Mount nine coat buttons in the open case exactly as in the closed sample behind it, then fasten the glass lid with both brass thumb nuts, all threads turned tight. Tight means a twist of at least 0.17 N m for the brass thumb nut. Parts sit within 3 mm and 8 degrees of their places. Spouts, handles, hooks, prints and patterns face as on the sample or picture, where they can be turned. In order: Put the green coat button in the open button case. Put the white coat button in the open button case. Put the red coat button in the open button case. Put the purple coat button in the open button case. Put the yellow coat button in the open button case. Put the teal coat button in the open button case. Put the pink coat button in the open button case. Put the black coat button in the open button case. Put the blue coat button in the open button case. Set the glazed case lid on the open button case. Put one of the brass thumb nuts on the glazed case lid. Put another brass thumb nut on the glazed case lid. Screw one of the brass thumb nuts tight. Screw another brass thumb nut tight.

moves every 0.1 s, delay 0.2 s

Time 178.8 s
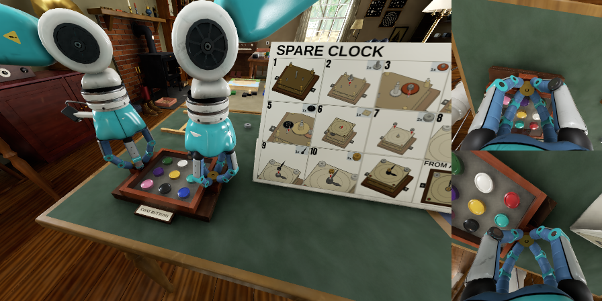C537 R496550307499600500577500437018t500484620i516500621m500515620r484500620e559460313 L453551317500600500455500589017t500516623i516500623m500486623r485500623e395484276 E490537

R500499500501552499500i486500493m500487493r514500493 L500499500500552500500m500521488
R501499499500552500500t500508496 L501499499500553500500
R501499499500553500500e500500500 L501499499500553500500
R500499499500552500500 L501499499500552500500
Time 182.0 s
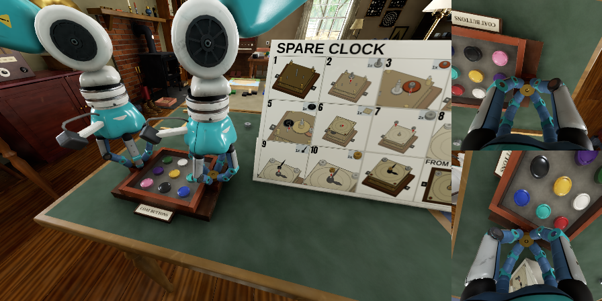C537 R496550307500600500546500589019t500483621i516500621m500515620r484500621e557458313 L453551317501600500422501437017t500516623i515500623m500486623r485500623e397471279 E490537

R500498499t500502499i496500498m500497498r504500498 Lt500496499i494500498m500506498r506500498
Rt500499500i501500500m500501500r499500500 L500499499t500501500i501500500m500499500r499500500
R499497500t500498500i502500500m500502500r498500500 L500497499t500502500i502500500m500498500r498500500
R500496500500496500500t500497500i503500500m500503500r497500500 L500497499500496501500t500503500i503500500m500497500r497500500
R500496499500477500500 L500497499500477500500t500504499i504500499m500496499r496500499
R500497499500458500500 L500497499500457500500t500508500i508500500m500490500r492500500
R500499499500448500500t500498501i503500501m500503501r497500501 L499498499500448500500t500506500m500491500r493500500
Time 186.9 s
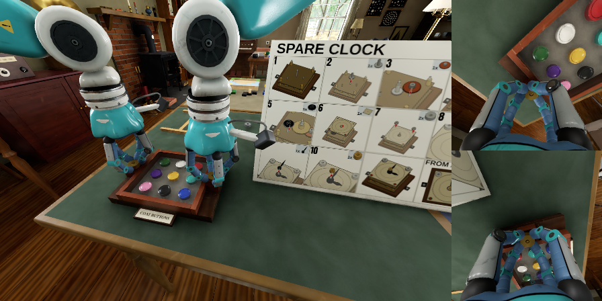C537 R496551307500600500401500487016t500486622i515500623m500516623r485500622e559461313 L453553317500600500596500471007t500509620i503500617m500490620r474500623e396476278 E490537

R501498501500512500500i472501481m501470480r526501483 L499499498500511500500i489500492m500519487
Ri472501481m501470480r527501483
Ri472501480m501470479r527501482
R501498502501505499500i472502480m501470479r527501482 L498499499500504500500
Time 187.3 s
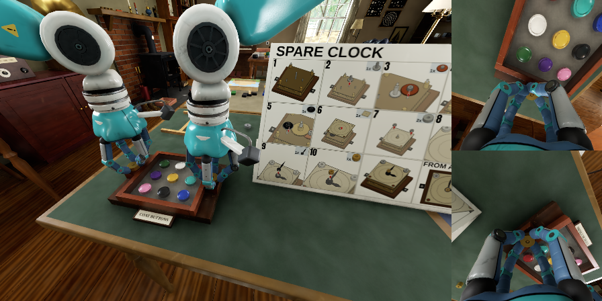C537 R496551307499600500401499512016t500487622i515500623m500516623r485500622e559462313 L454553316500600500586500448005t500508620i502500616m500490620r473500623e397476278 E490537

R501498502501523499500i471502480m501469479r527502482 L498499499500522500500
R501499502500542499500i472502480m502469479r527502482 L498499498501542500500t500490492i490500493m499519486r536500480
R502499501500552499500t500515491i471502480m502468479r525502483e500499500 L498499498501552500500t500490493m499519486
R501499501501551499500t500513492i469502479m502467479r520502487 L498500499500550501500t500490493i488500491r536500480
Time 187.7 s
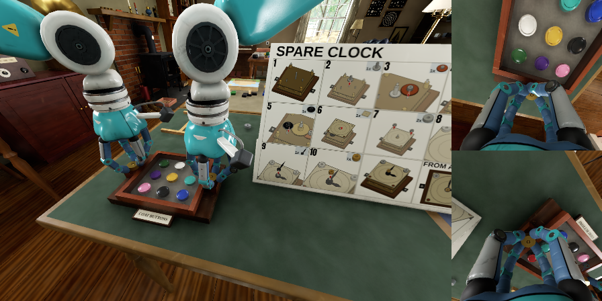C537 R496551307499600500409500541016t500489621i517500623m500518623r489500621e559462313 L454552316501600500566500425004t500507619i502500616m500490620r473500624e397475278 E490537

R501499502501533499500t501510493i470503479m502465478r521503486 L497500500500532501500
R503500503500513499500t501505497i472503480m503463477r522503485
Rt500505497i475500482r524500483 Lt500492495m500523485
L497501499499501501500t500491494
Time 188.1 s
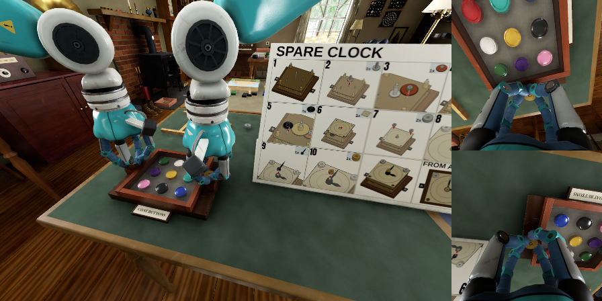C537 R495551307499600500437499578013t500497616i512500622m500523625r488500621e559462313 L454552316501600501524500403007t500506618i502500616m500486621r474500624e397474279 E490537

hold
Lm500524484
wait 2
L497500500500503501500
L497500500500522501500
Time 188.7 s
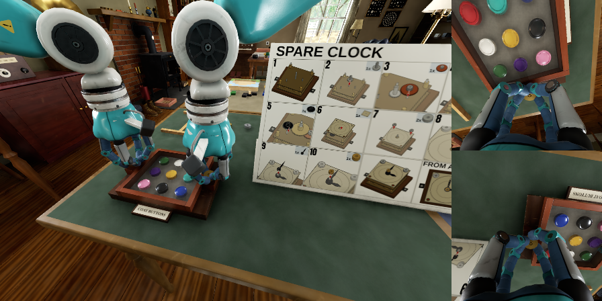C537 R495551307499600500437499578013t500497616i512500622m500524625r489500621e559462313 L454552316501600500523500403008t500507618i502500616m500485621r474500624e397474279 E490537

L498500500499541501500
R503500502 L499500500499550501500
L499501500500549501500i486500490m500522486
L499501500500532501500
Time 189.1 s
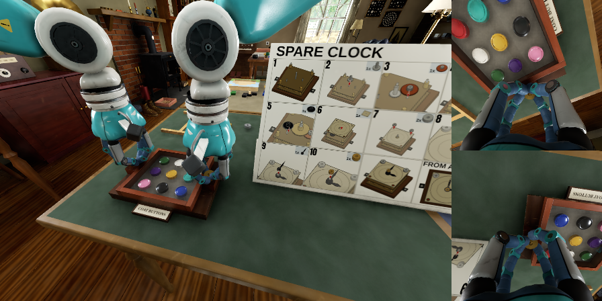C537 R495551307499600500437499578013t500497616i512500622m500524625r489500621e559462313 L454552316501600500483500401006t500507619i503500617m500488620r475500624e397473279 E490537

L499500499500513501500
Lm500522485
hold
Rt500503498i480500487m500469484r519500488 Lt500493495i490500493m500517490r528500487
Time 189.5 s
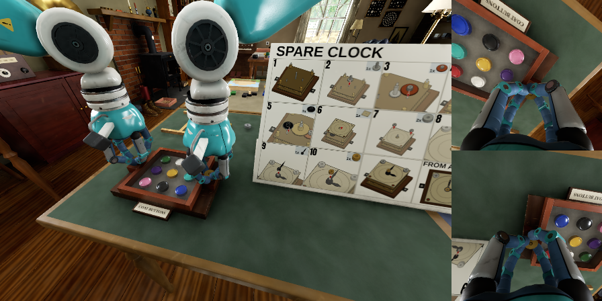C537 R495550307499600501438499578013t500497616i512500622m500524625r489500621e559461313 L454552316500600501449501414006t500507618i503500616m500487620r474500624e397472279 E490537

R502499500t500501499i493500496m500489496r507500496 L500499499t500497499i496500498m500506497r510500497
R501497499t500499500i501500500m500501500r499500500 L500498499t500501500i501500500m500499500r499500500
R500496499t500498500i502500500m500502500r498500500 L500496499t500502500i502500500m500498500r498500500
R500495500t500496501i503500500m500502500r497500500 L500495500t500503500i503500500m500497500r497500500
R500493500t500495501i504500500m500503500r497500500 L501494500t500503500i505500501m500497500r496500500
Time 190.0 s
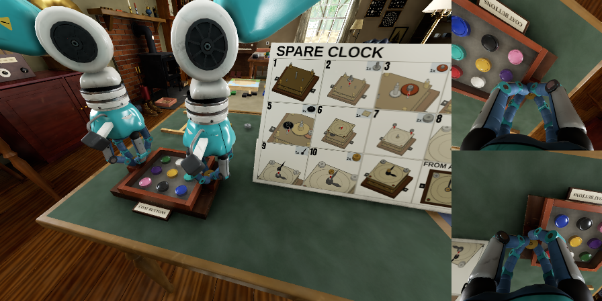C537 R496550307500600500438500579016t500497616i513500623m500526625r487500622e559461313 L453551316500600500448500414010t500509619i504500617m500486621r472500624e397472279 E490537

R500493499t500485504i514500500m500506498r488500500 L500493500t500512502i516500504m500490501r493500499
R500493499t500483505i512500500m500503498r488500501 L499493500t500514503i518500505m500490502r497500499
R499493501500499500500t500485505m500500498 L498494501500499500500t500512503i516500505m500491502r501500499
R497495503500493500500t500490503m500498499r495500501 L496496503500492500500t500507502i511500503r505500500
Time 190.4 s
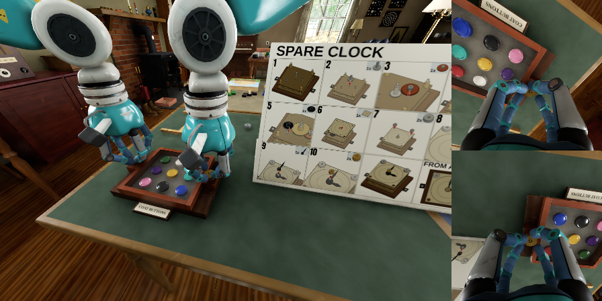C537 R495548307500600500439500579030t500486618i521500623m500530625r480500622e559460313 L453549316500600500448500415024t500517621i513500619m500480621r467500624e397471279 E490537

R496498504500484500500i502500501 L494498504500483500500r505500500
R497499503500471500500t500497501 L496499503500470499500
R499499501500460500500m500499500e500501500 L498499500500458500500t500501500
R500499499500455500500r499500500 L500499499500453500500t500501500m500499500
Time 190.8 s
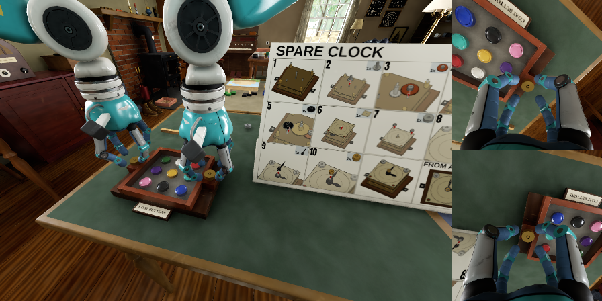C537 R494547308500600500426500567042t500474622i528500623m500529623r473500623e559460313 L451549318500600500464500407040t500526623i526500623m500473623r471500624e396471278 E490537

R501499498500454500500e501498500 L501499499501452500500
R500499499500454500500 L500499499501452500500i501500500
R500498499500457500500 L500498499500452500500
R500499499500473500500 L500498499500452500500e500500500
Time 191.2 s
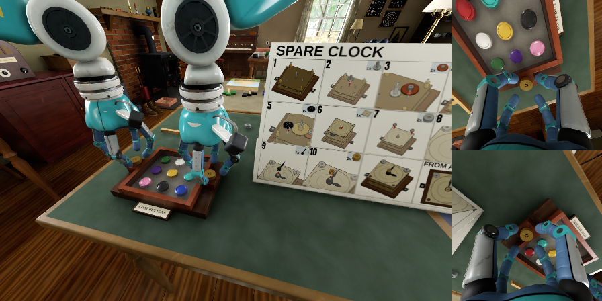C537 R494547308500600500400500507042t500473623i528500623m500528623r473500623e558460313 L451549318500600500533500406041t500527623i527500623m500473623r472500624e395472278 E490537

L501499499500451500500
L500499499501451500500
L500499499501455500500
L500498499500472500500
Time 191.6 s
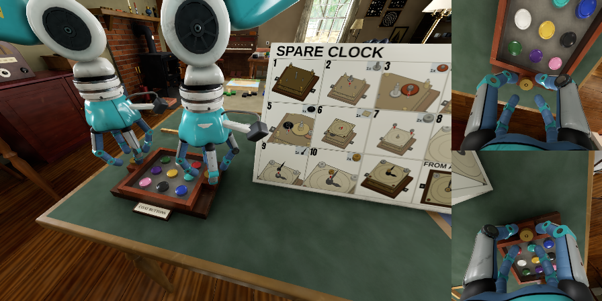C537 R494547308500600500403500474042t500473623i528500623m500528623r472500623e559461313 L451549318500600500588500452042t500527623i528500623m500472623r472500624e395473278 E490537

hold
hold
L500499499500500500500
Rt500503500i497500500m500497500r503500500 Lt500497500i497500500m500503500r503500499
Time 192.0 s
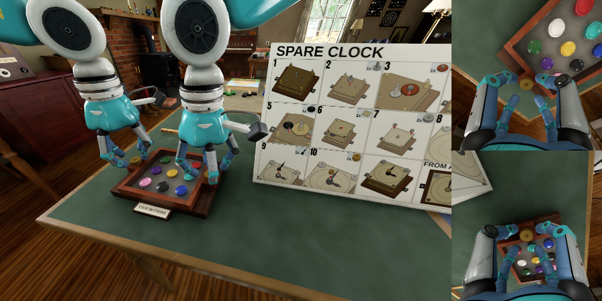C537 R494547308500600500403500475042t500473623i528500623m500528623r472500623e559461313 L451549318500600500599500483042t500527623i528500623m500472623r472500624e395473278 E490537

R501501499t500505499i492500498m500492498r507500498 L501502500t500495498i493500498m500507498r509500497
R502504500t500502500i497500500m500497500r502500500 L501504500t500498500i498500500m500502500r503500500
R502506500t500506498i489500496m500490497r509500497 L501505499t500494498i493500497m500508497r508500497
R501506499t500499501i502500501m500501501r499500501 L500505499t500488495i484500493m500516493r516500493
R500504499m500502501 L500504499t500501501i502500501m500498501r498500501
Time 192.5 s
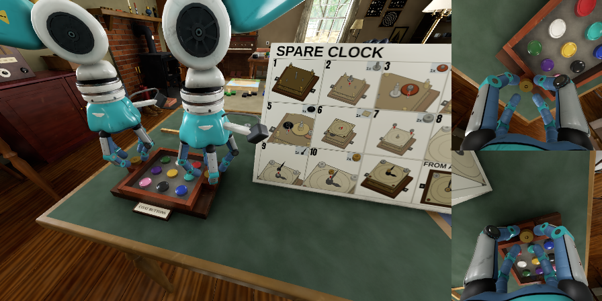C537 R495549309500600500403500475034t500476623i523500623m500523622r476500622e559462313 L451550318500600500599500484034t500524622i524500622m500476622r477500622e396474278 E490537

R500502499 L500502499r493500503
L500501499i511500505m500489505r488500505
Ri501500500 L500500500i505500502m500494502r494500502
R500499500 Lm500498500r498500500
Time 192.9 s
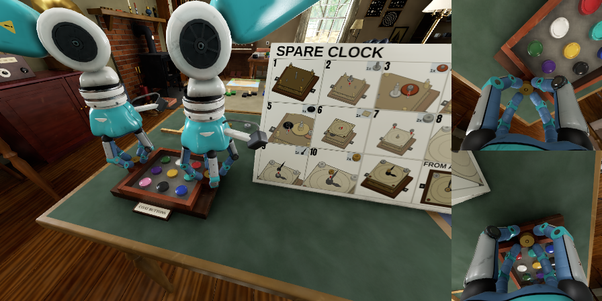C537 R495551308500600500403500475035t500476623i524500623m500524623r476500623e558463313 L451552318500600500599500484031t500523623i522500622m500478622r479500622e396475278 E490537

Rt500505500i495500500m500496500r504500500 Lt500495500i496500500m500505500r505500500
Rt500506500m500495500 Li495500500
Rt500506500i494500500m500495500r505500500 Lt500494500i495500500r505500500
Rt500506500i494500500m500495500r505500500 Lt500495500i495500500m500506500r506500500
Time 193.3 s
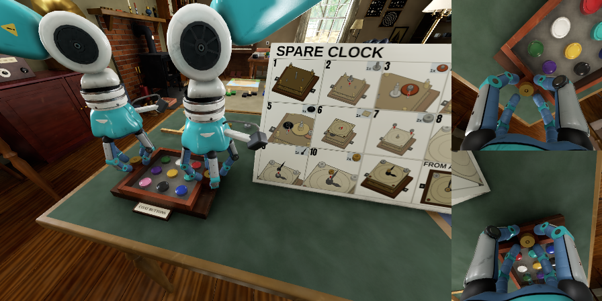C537 R495551309500600500403500475032t500478623i523500623m500523623r477500623e558463313 L451552318500600500599500483032t500522623i524500623m500476623r477500623e396475278 E490537

Rt500506500i494500500m500495500r505500500 Lt500495500i495500500m500506500r506500500
Rt500506500i494500500m500499500r505500500 Lt500495500i495500500m500506500r506500500
Rt500506499i494500499r505500500 Li494500500m500506500r506500500
Rt500505498i493500497m500492497r505500498 Lt500500499i494500499m500501499r501500499
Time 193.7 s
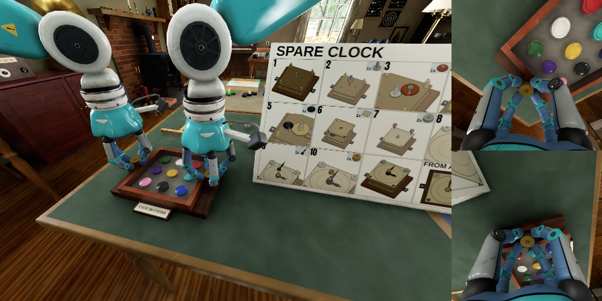C537 R495551309500600500403500475021t500485624i517500624m500519624r482500623e558463313 L451552318500600500599500483020t500516624i518500623m500482624r483500624e396475278 E490537

Rt500512493i482500490m500480490r517500491 Lt500494497i492500497m500509496r509500496
R500499499t500519487i472500481m500470481r526500482 Lt500486492i482500489m500520488r520500488
Rt500520486i470500478m500469479r528500480 Lt500483491i478500486m500524486r524500486
Ri471500479 Li479500487
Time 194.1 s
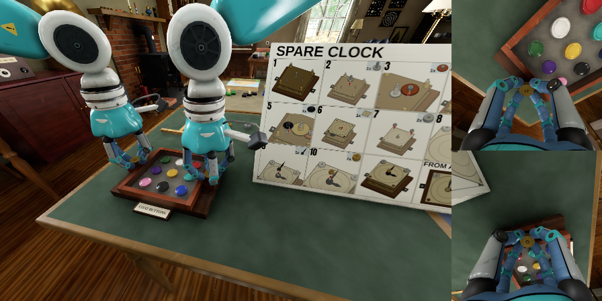C537 R495551309500600500403500475017t500487623i515500623m500518623r485500623e558463313 L451552318500600500599500483017t500515623i515500624m500484623r485500624e396475278 E490537

Rt500519488m500470480 Lr522500487
Lm500522487
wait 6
R499497498500516500500 L500498499500516500500
R499497498500532500500e500498500 L500498499500533500500
R500498499500538500500 L500498499500539500500t500484491i478500487m499524486r523500486
R501498501501537500500i471501480m500470480r526501482 L501498498500537500500t500482489i475500483m499526483r526500483
